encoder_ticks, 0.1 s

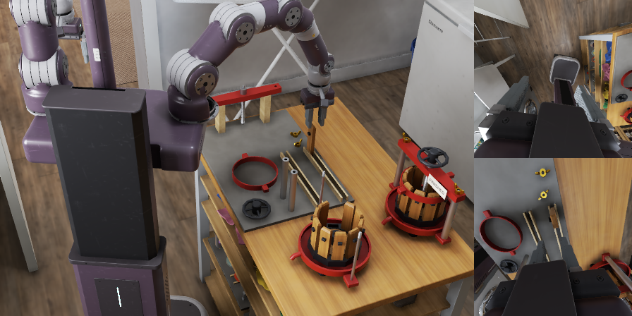R joints 48 52 29 68 0 30 -69, 367 -527 176, 0 0 -100, 36 -93 0, 32. L joints 7 8 15 125 0 32 -8, 347 225 386, 0 0 -100, 0 -100 0, 94. Torso joints 906. Base. Camera -1302 -405 1408, 77 6 -64, 8 -100 1
2591,2642,2379,2825,2045,2392,1266,32,2133,2136,2218,3472,2049,2414,1962,94,906,0,0,2048

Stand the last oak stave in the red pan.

2559,2699,2348,2765,2054,2426,1248,32,2134,2135,2218,3474,2049,2414,1962,94,906,0,0,2048
